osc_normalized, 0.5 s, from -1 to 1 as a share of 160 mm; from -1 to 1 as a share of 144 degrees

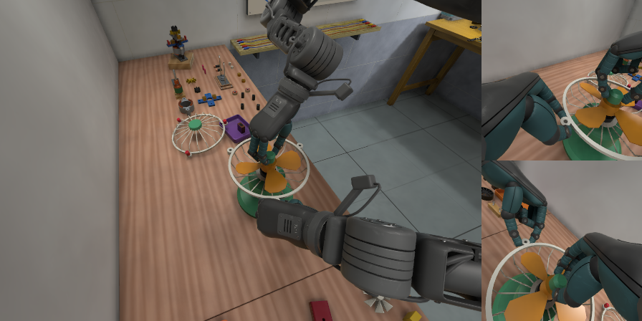R 395 -3 175, 0 1 -100, 96 27 0, 18, tips 13 29 124, 24 63 124, 6 61 125, -10 43 56. L 426 101 146, -28 -58 -77, -90 44 0, 5, tips 15 -32 124, 16 -59 125, 7 -45 63, -10 -43 56. Base. Camera 568 296 560, -21 -61 -76, -94 34 -1

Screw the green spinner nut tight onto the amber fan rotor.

[-0.004, -0.005, -0.001, -0.001, -0.001, -0.289, 0.93, 0.009, 0.001, 0.001, 0.000, 0.000, 0.000, 0.000, 0.000, 0.000, 0.000, 0.000, 0.000, 0.000, 0.000, 0.000, 0.000, 0.000, 0.000, 1.00, 0.001, -0.040, -0.016, 0.007, 0.040, -0.015, 0.000, 0.000, 0.000, 0.000, -0.007, -0.003, 0.000, 0.000, 0.000]
